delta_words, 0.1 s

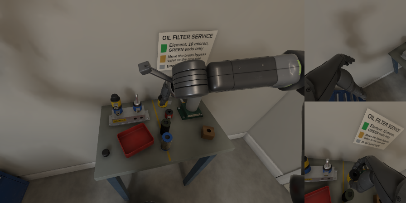R 50 326 347, -23 96 14, 26 -8 96, 32, tips 15 24 124, 24 70 125, 6 71 125, -10 42 56, -22 42 51. L -449 120 243, 0 100 0, 21 0 -98, 96, tips 15 12 123, 21 -106 124, 4 -106 125, -13 -107 122, -28 -104 102. Base. Head -12 38. Camera 1308, 2 70 71, 100 -3 0

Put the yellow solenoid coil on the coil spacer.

R left 14 up 4 away 5 cw 10 tipright 1 close 15t501519495i499491498m500490497r500500500l500500500 L right 0 tipaway 0 B500500500
